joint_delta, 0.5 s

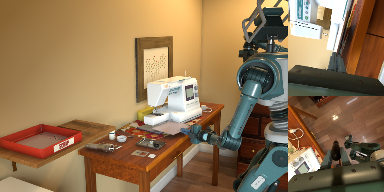R joints 79 111 -45 124 -66 115 -57, 213 -450 1139, 0 0 -100, -97 24 0, 25. L joints 16 11 -65 77 -86 -46 22, 496 -22 789, 97 -26 1, 1 0 -100, 3. Torso joints 403. Base. Camera -148 1597 1382, 48 -85 -21, -87 -49 -2

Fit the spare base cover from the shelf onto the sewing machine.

R500500500500500500500475 L475521495536491485498497 B500500500
